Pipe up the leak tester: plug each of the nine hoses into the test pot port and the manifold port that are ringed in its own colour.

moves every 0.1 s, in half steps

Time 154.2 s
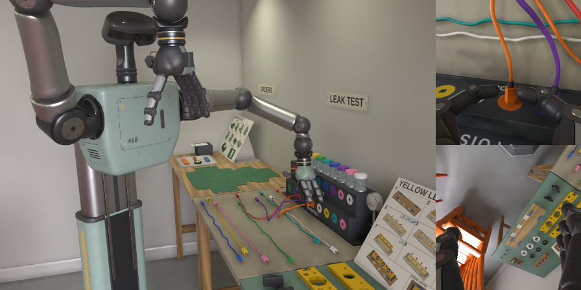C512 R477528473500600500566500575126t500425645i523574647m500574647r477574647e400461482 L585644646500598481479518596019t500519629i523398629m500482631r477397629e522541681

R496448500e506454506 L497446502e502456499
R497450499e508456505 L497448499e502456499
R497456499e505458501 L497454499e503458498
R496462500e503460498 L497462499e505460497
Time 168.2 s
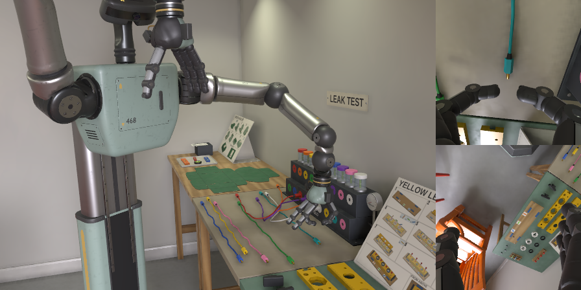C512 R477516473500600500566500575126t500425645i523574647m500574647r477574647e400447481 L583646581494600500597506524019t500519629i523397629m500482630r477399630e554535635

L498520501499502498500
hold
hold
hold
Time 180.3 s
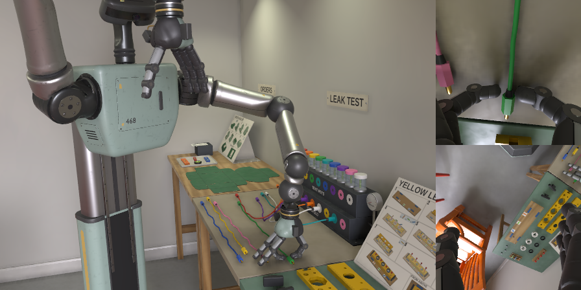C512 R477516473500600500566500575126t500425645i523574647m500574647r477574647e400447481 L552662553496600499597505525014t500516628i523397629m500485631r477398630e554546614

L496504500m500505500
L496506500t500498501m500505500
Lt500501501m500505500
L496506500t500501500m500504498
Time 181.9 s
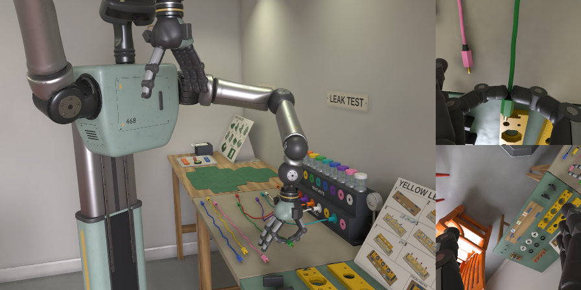C512 R477516473500600500566500575126t500425645i523574647m500574647r477574647e400447481 L551648553495600499597505525002t500512628i523419644m500492630r477413641e556540618

hold
hold
L500482504
L501462509500496500500
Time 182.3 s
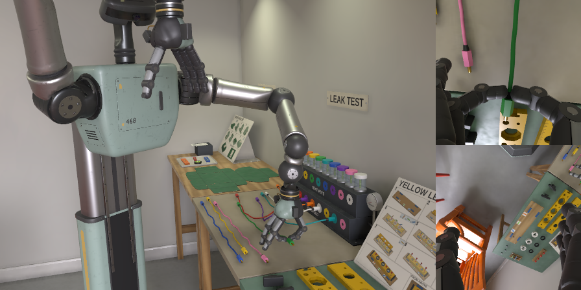C512 R477516473500600500566500575126t500425645i523574647m500574647r477574647e400447481 L552645554495600499596505526002t500512628i523422645m500492630r477415642e556539619

L504438514500490500500t500494497r500499499e503468524
L506420522501484502500e501458534
L510400536499474503500m500511494e497456553
L510398552499466503500r500502501e489454572
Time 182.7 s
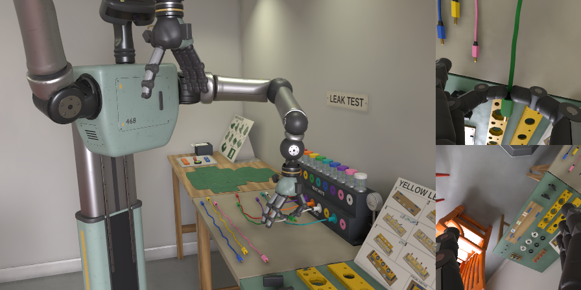C512 R477516473500600500566500575126t500425645i523574647m500574647r477574647e400447481 L554627560495600497591506541002t500512628i523422645m500492630r477414642e556531628

L512410579501464502500t500492496m500513492r500503502e481450586
L512432602501464502500t500491495m500515490e468464603
L509462618501462502500t500490494m500517489e454486615
L508486623499464503500t500489493m500519487r500500499
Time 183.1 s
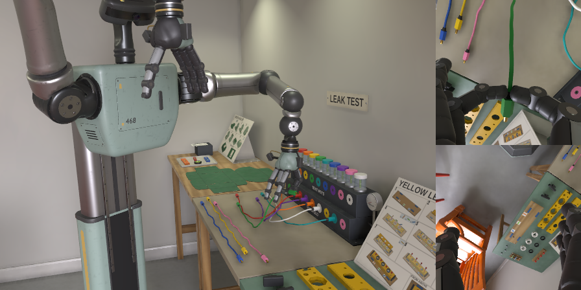C512 R477516473500600500566500575126t500425645i523574647m500574647r477574647e400447481 L556615583495600495576507565001t500511628i523422645m500492630r477417644e548523651

L508496628499464503500t500489494m500518488r500499499
L510498627501462502500t500493497i500502500m500512493r500501500
L509500625501464502500t500494498i500501500m500510495r500504502
L505502627501464502500t500494497m500510494r500504502
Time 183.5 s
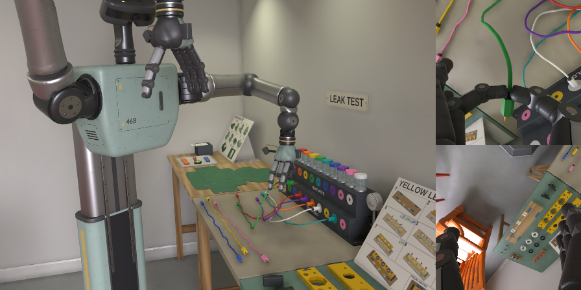C512 R477515473500600500566500575126t500425645i523574647m500574647r477574647e400447482 L559615611494600493555509583002t500512629i523424646m500492631r477419644e530525675

L504506625499462503500e416496570
Re506500499 L503510626498462501500i500499500r500502501e420476557
L502514629500464500500e426458544
L502516625500464500500e436464533
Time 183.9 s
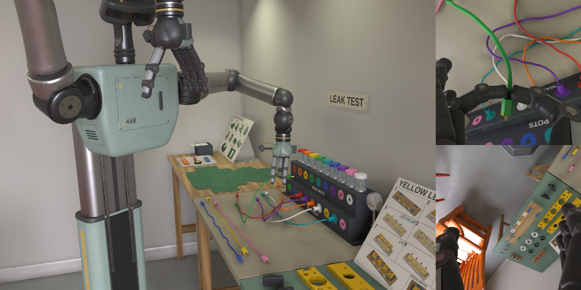C512 R477515473500600500566500575126t500425645i523574647m500574647r477574647e400447481 L560618639495599491529510595002t500512629i523423645m500492631r477421645e512521688

L501520623500464500500e442474527
L498528622500464500500e451488520
L495534621500462500500
L492538621497462499500
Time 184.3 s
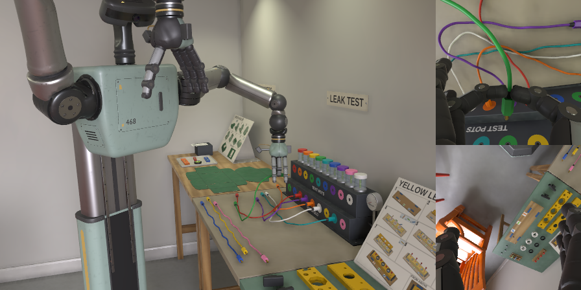C512 R477516473500600500566500575126t500425645i523574647m500574647r477574647e400448482 L559624666498599489501511599002t500512629i523423645m500492631r477421645e500517693

L491542619497466499500t500493496m500512493
L491546619500470500500m500511494
L494550612500480500500t500492496m500513492e504520502
L497558602500488500500t500491495m500515490
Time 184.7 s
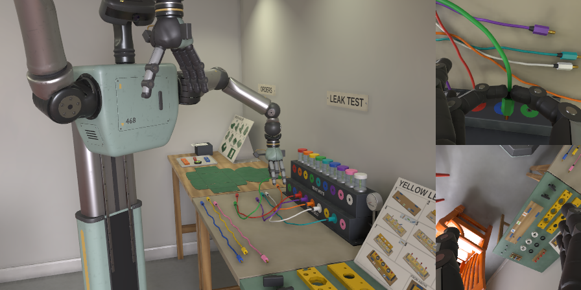C512 R477515473500600500566500575126t500425645i523574647m500574647r477574647e400447481 L558636692500599487481513597002t500511629i523423645m500492631r477421645e498519694

L507566570t500490494m500517489
L516570539t500489493m500519487
L517558518t500487492m500520485
L513536506m500521484
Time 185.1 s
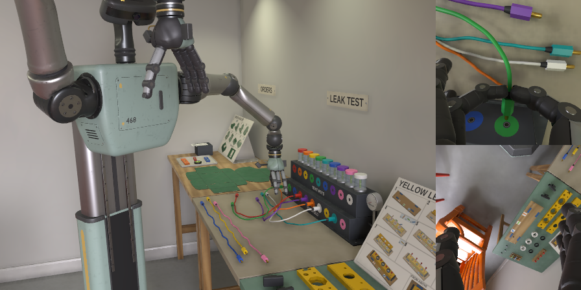C512 R477516473500600500566500575126t500425645i523574647m500574647r477574647e400447481 L562650700499599487480513597001t500511628i523423645m500492631r477421645e508525690

L504516502
L497502499t500488493m500519487
L496498500501500497500t500492495i500501500m500514491r500501500
Lt500494497m500511494
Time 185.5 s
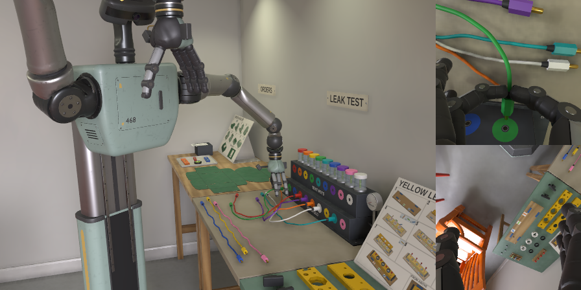C512 R477515473500600500566500575126t500425645i523574647m500574647r477574647e400447481 L562651701501599487480512597001t500511629i523423646m500492631r477422645e510527689

Lr500501500
Li500499500
hold
L498496497
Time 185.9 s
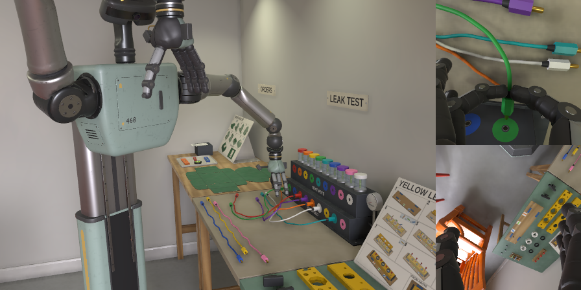C512 R477516473500600500566500575126t500425645i523574647m500574647r477574647e400447481 L562651700501599487480512597002t500511629i523423645m500492631r477423645e510527689

hold
hold
hold
hold
L508496502
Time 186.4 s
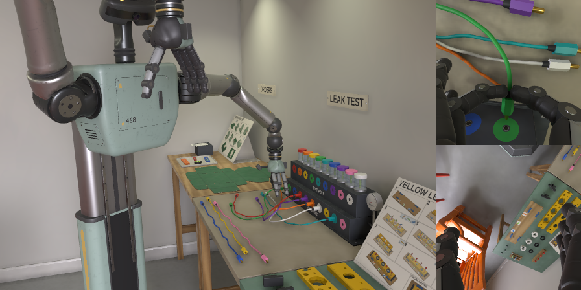C512 R477516473500600500566500575126t500425645i523574647m500574647r477574647e400447481 L562651700501599487480512597002t500511629i523423645m500492631r477423645e510526689

L516494504
L516494504
L512496505
L508498502
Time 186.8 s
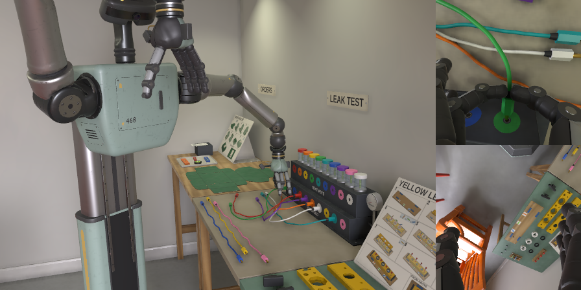C512 R477516473500600500566500575126t500425645i523574647m500574647r477574647e400447481 L566651701500599487480513597002t500511629i523423645m500492631r477423645e513527687

L505500501
L505500501
L507498500
L511496498
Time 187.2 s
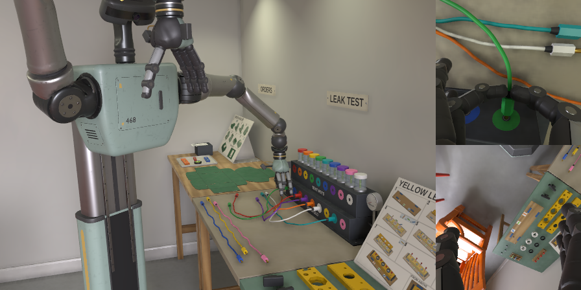C512 R477515473500600500566500575126t500425645i523574647m500574647r477574647e400447481 L568651702500599487480512597002t500511629i523423645m500492632r477423645e515528686

L514496496t500492495m500514491
L520494498501500497500t500490494m500516489r500499500
L523492500t500489493m500518488
L527492503t500488492m500519486
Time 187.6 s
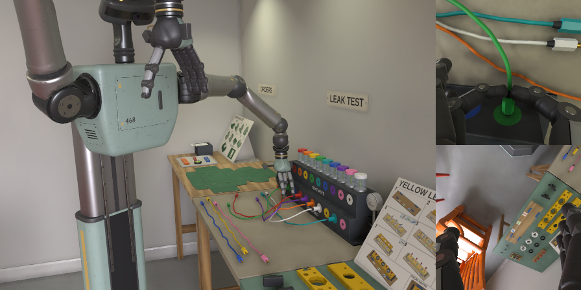C512 R477515473500600500566500575126t500425645i523574647m500574647r477574647e400447481 L569651702500599488480512597001t500511629i523423645m500492631r477422645e517528685

L532494502t500487491m500521484
L533496501t500486491m500522484e529498483
L534498499t500487491
L538496498t500486491
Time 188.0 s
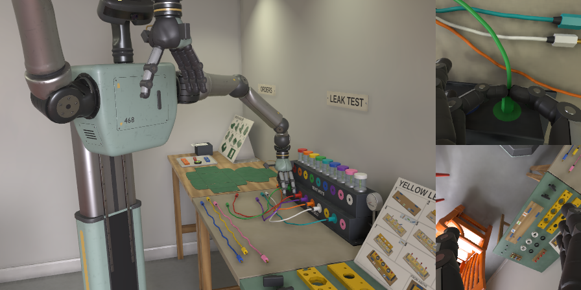C512 R476515473501600500566500575126t500425645i523574647m500574647r477574647e400447481 L571650702499599488479512597001t500511629i523423646m500492631r477422645e520528683

L540494497
L541492499
L539492500
L527496498t500486490m500523483e509488495
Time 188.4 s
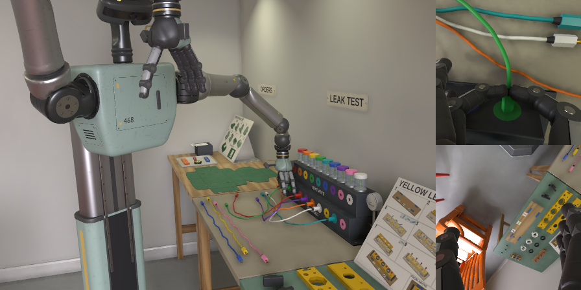C512 R476515473501600500566500575126t500425645i523574647m500574647r477574647e400447481 L571650702499599488479512597001t500510630i523423646m500492632r477422645e521528682

L513500495
L503502494
L494502494
L495502491t500487491m500522485
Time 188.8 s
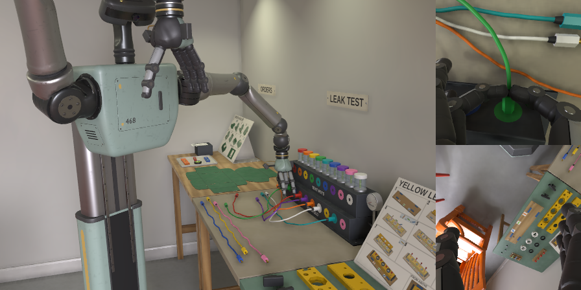C512 R477515473500600500566500575126t500425645i523574647m500574647r477574647e400447481 L570651702501599488480512597000t500510629i523423646m500492631r477422645e519525684

L496500493t500489493i500498499m500518488r500499499
Lt500491495i500496498m500515491r500496498
Lt500494496i500493496m500511494r500493496
Lt500496497i500491495m500507496r500491495
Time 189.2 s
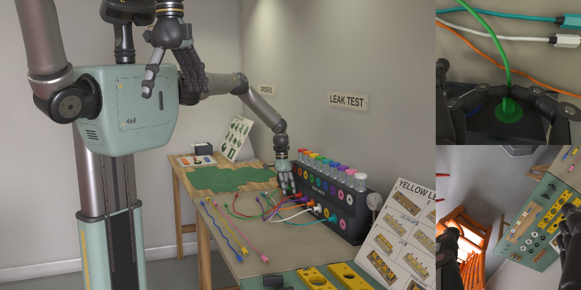C512 R477516473500600500566500575126t500425645i523574647m500574647r477574647e400447481 L570651702502599488480512597001t500511630i523419644m500493631r477419644e519525684

Li500490494r500490494
Li500491495r500492495
L496500498t500497498i500492495m500504497r500493495
L498498501t500502499i500491494m500497498r500491494
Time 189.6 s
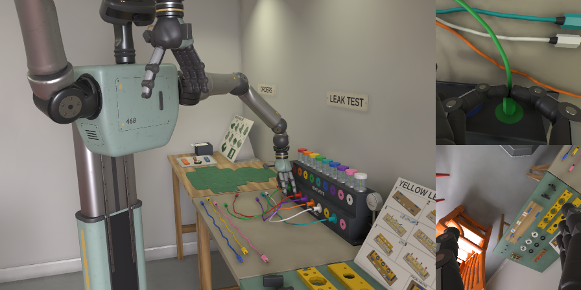C512 R477516473500600500566500575126t500425645i523574647m500574647r477574647e400447481 L570651701501599488480512597002t500512629i523408638m500492631r477409638e519525684

Lt500507500i500490492m500491499r500489492
L498496501t500507500i500491493m500490499r500491493
L497484499t500507500
L495466499t500504500m500496501
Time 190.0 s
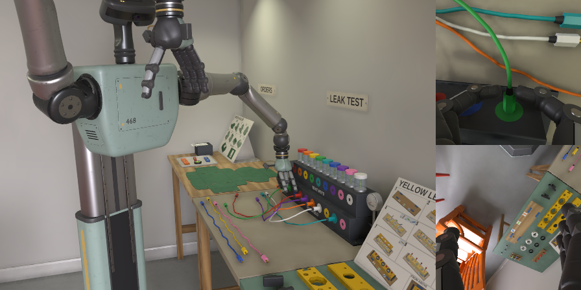C512 R477516473500600500566500575126t500425645i523574647m500574647r477574647e400447481 L570650702501599488480512597017t500518629i523398629m500483630r477398630e518524684

L492440498t500501500
L489420493
L480428458500506500500
L473448416501518502500
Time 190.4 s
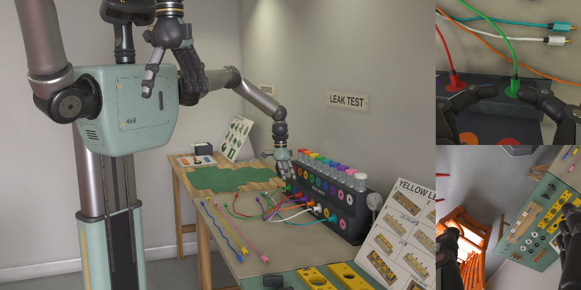C512 R477515473500600500566500575126t500425645i523574647m500574647r477574647e400447481 L568635698501599488482512598020t500519629i523397629m500482631r477398629e509516689

L471470387501528502500
L470488378502536499500
L470496374502540499500e502498499
L470496374500542500500e513506495
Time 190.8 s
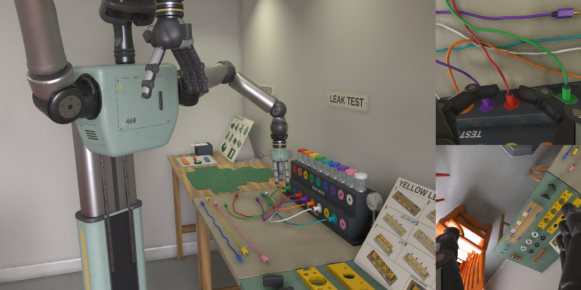C512 R477516473500600500566500575126t500425645i523574647m500574647r477574647e400447481 L562632672499600490507510599020t500519629i523397629m500482631r477397629e506512690

L469496372500542500500e523512491
L468498375500540500500
L469500372500540500500
L467504373503542501500
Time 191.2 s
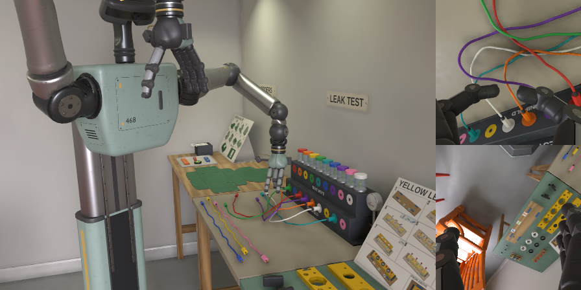C512 R477515473500600500566500575126t500425645i523574647m500574647r477574647e400447481 L556631644496600492538509592020t500519629i523397629m500482631r477397629e513515687

L467506373502542499500
L467510373500540500500
L467512378500540500500
L466516376501542497500
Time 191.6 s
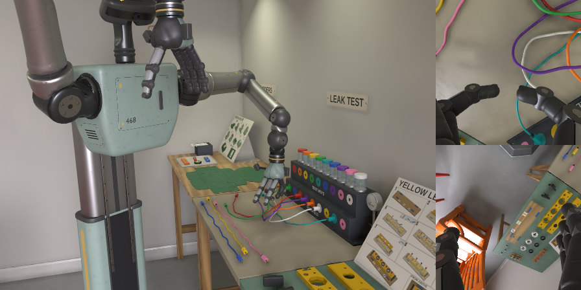C512 R477516473500600500566500575126t500425645i523574647m500574647r477574647e400447481 L549634616494600495565508575020t500519629i523397629m500482631r477397629e528523677

L466520376501540497500
L466522376500540500500
L467524378499540498500
L467526378501540497500e561552383
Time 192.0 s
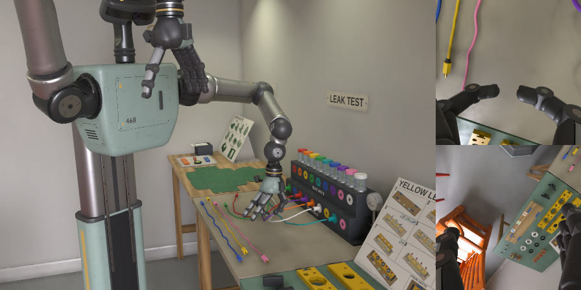C512 R477516473500600500566500575126t500425645i523574647m500574647r477574647e400447481 L543639588494600497586507551020t500519629i523397629m500482631r477397629e544536656

L467524380501538497500e552546372
L468522379499536498500
L469522393499526498500
L473518407499514498500
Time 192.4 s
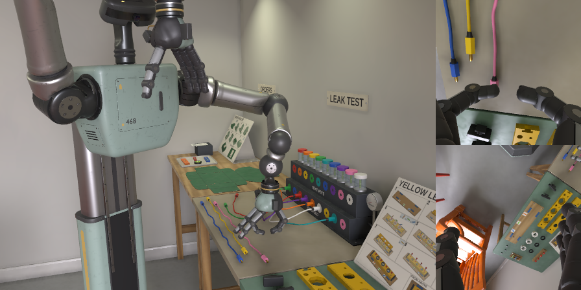C512 R477516473500600500566500575126t500425645i523574647m500574647r477574647e400447481 L536645562495600499596506527020t500519629i523397629m500482631r477397629e553546629

L478514432500506500500
L485508455
L491504477
L496500493
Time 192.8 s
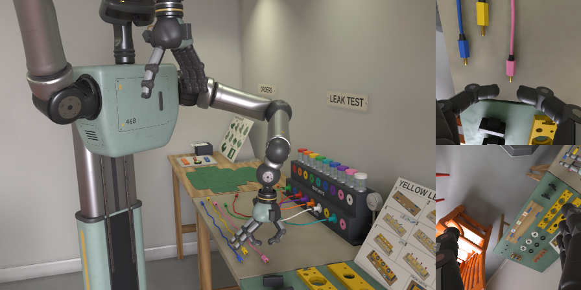C512 R477516473500600500566500575126t500425645i523574647m500574647r477574647e400447481 L533648551494600499597506525020t500519629i523397629m500482631r477397629e553550617

hold
hold
hold
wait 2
L499498503
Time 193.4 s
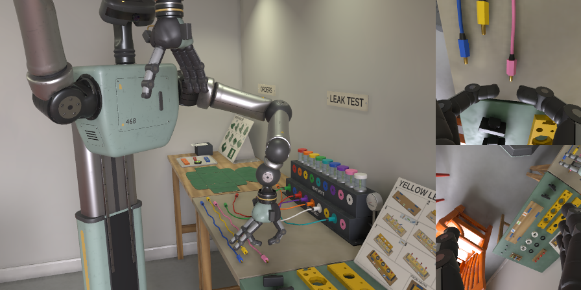C512 R477516473500600500566500575126t500425645i523574647m500574647r477574647e400447481 L533648551494600499597506525020t500519629i523397629m500482631r477397629e553550617

hold
hold
hold
L496508505500498500500
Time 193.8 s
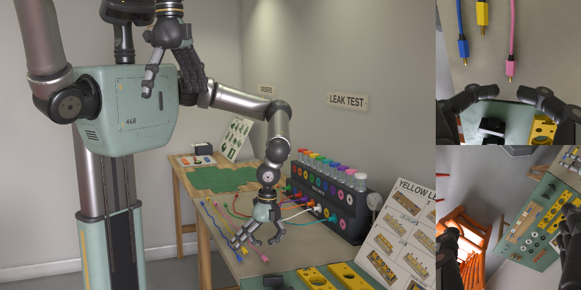C512 R477516473500600500566500575126t500425645i523574647m500574647r477574647e400447481 L533648551494600499597506525020t500519629i523397629m500482631r477397629e553550618

L494520510
L491532517499496498500
L491540519499494498500
L492542521500494500500
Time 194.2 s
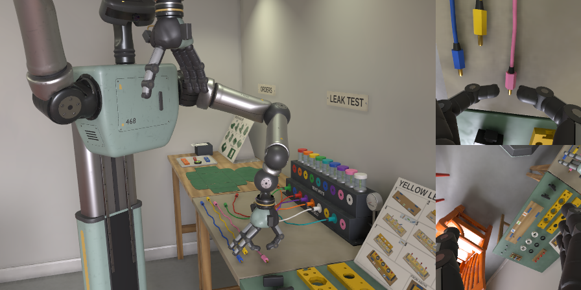C512 R477516473500600500566500575126t500425645i523574647m500574647r477574647e400447481 L532654554495600498596505528020t500519629i523397629m500482631r477397629e552553620

L492540521500494500500
L492532514
L498522504t500498500m500502500
L497514499t500494500m500505500
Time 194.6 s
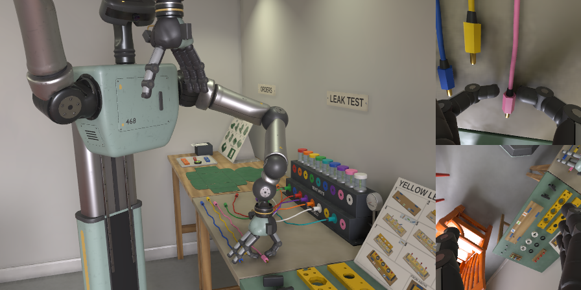C512 R477515473500600500566500575126t500425645i523574647m500574647r477574647e400447481 L531662557495600498595505530019t500519629i523397629m500482631r477397629e550556622

L497508499t500495500
L496506500500500500500m500505500
L496506500m500505500
L496508500t500498501m500502500
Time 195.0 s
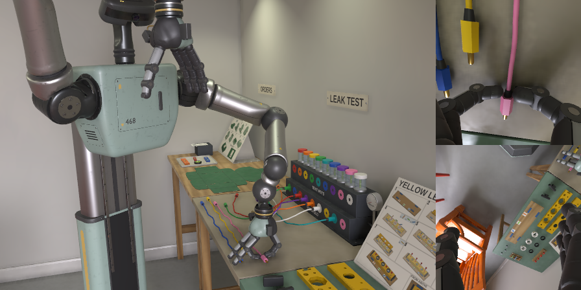C512 R477516473500600500566500575126t500425645i523574647m500574647r477574647e400447481 L531662557496600498595505530009t500514628i523397629m500487630r477397629e550557621

Lt500499499i500502501m500506496r500502502
L497510502t500494497i500504504m500513492r500506505
L496508500t500491495i500506505m500519488
L494498501t500491496i500506505r500506505
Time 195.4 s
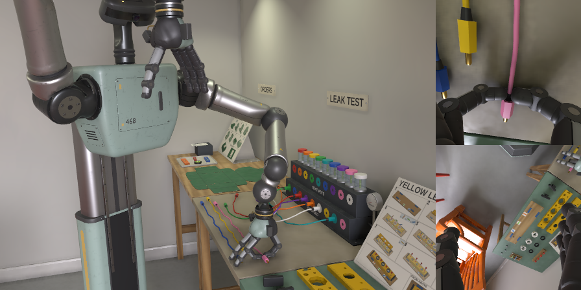C512 R477516473500600500566500575126t500425645i523574647m500574647r477574647e400447481 L532663557496600498595505531002t500512625i523400632m500492627r477401632e550557621

L494486501t500491497i500506505m500516491r500506505e505488497
L497472502t500490496i500506505m500517490r500506505
L497458499t500492498i500507505m500513493r500507505
L498452501t500495499i500507505m500508496r500507504
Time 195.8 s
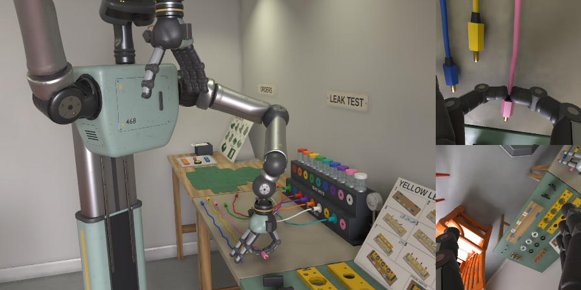C512 R477516473500600500566500575126t500425645i523574647m500574647r477574647e400447481 L531658557495600498595505530001t500511626i523407637m500492629r477408638e551554622

L498450501i500504503r500505503
L498458501i500503502m500509495r500505503
L497466499t500495498i500501500r500506504
L497480499
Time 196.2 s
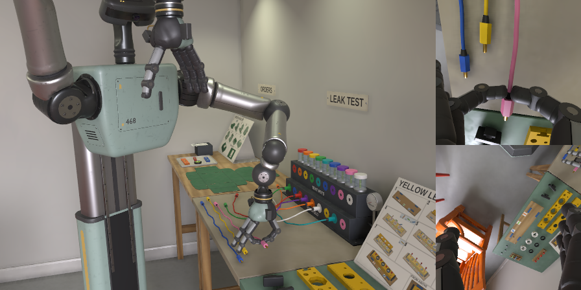C512 R477515473500600500566500575126t500425645i523574647m500574647r477574647e400447481 L531649557495600498595505530002t500512627i523412641m500492630r477415642e553550623

Li500501500r500503501
Li500504502r500499499
Li500506503r500499499
L498496501i500506503r500502501
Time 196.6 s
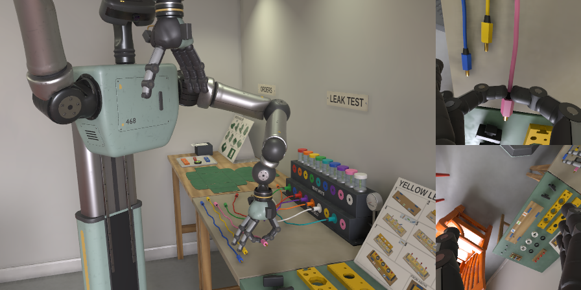C512 R477516473500600500566500575126t500425645i523574647m500574647r477574647e400447481 L531648557495600498595505530002t500512628i523416642m500492630r477417643e553550623

L504484502500496500500
L510468506500490500500i500504502
L519456509498478501500
L530450515499466503500e506460529
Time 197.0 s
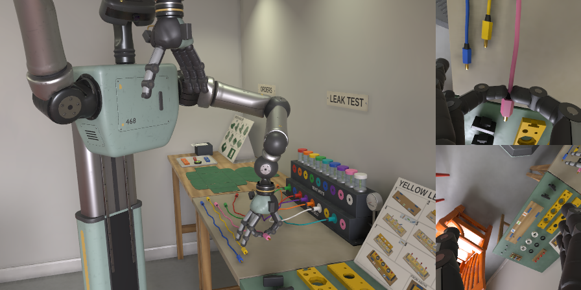C512 R477516473500600500566500575126t500425645i523574647m500574647r477574647e400447481 L534642558495600497592506539002t500512628i523420644m500492630r477419644e553547626

L546450524499456503500e505450539
L560454532498450504500e497456553
L568470536498448504500
L574482540498446504500
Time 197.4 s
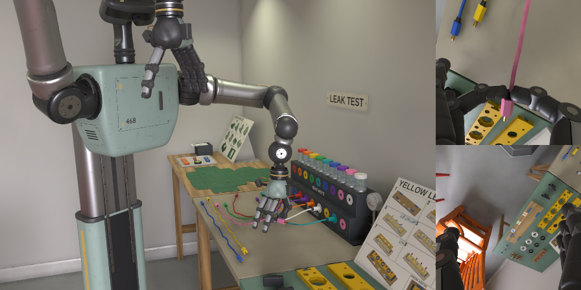C512 R477515473500600500566500575126t500425645i523574647m500574647r477574647e400447481 L546633564494600494572509569002t500512628i523421645m500492630r477420644e552538637

L577492540497446502500
L577496540497446502500
L576500541497446502500
L574504540496446500500
